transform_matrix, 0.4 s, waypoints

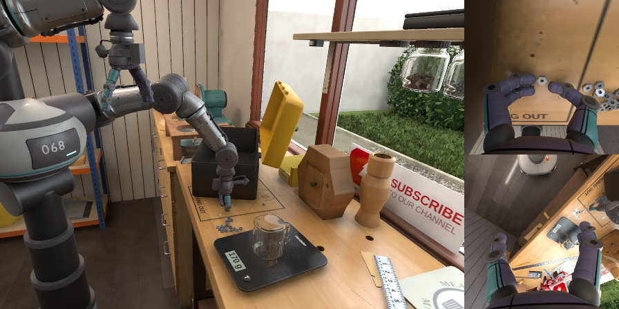R 325 23 357, 0 0 -100, 0 100 0, 83, tips 0 -50 96, 8 49 97, -8 49 97. L 380 298 0, 0 0 -100, 65 -76 0, 13, tips 0 13 84, 8 -11 85, -8 -12 84. Camera 722 -346 462, -42 83 -37, 89 46 3
right matrix: -1.000 -0.002 -0.001 0.325 -0.002 1.000 0.001 0.023 0.001 0.001 -1.000 0.357; gripper: 0.083; thumb: 0.000 -0.050 0.096; index: 0.008 0.049 0.097; middle: -0.008 0.049 0.097
left matrix: 0.758 0.652 -0.001 0.380 0.652 -0.758 0.000 0.298 -0.001 0.000 -1.000 0.000; gripper: 0.013; thumb: 0.000 0.013 0.084; index: 0.008 -0.011 0.085; middle: -0.008 -0.012 0.084

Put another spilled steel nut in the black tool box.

left matrix: 0.758 0.653 0.000 0.381 0.653 -0.758 0.000 0.298 0.000 -0.001 -1.000 -0.002; gripper: 0.004; thumb: 0.000 0.007 0.084; index: 0.008 -0.006 0.085; middle: -0.008 -0.007 0.085
